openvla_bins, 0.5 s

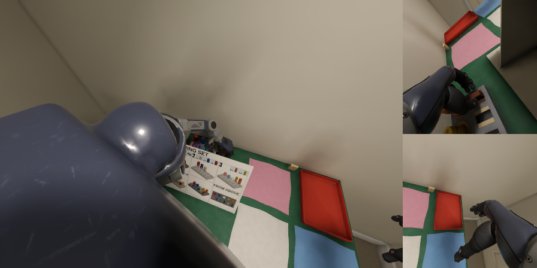R 485 260 335, 0 61 79, 79 -49 38, 96, tips 15 -12 123, 21 106 124, 4 106 125, -13 107 122, -28 104 102. L 142 129 834, 1 64 77, -93 -27 23, 19, tips 15 -30 124, 24 -64 125, 6 -64 125, -10 -40 66, -22 -40 59. Base. Head 52 52. Camera 801, 0 -61 -79

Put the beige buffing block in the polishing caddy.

128 128 128 128 128 128 255 128 128 128 128 128 128 128 128 128 128 128 128 128 128 128 144 109 108 134 114 110 105 128 136 128 128 120 128 128 119 128 128 128 128 128 128 129 128 128 128 128 128
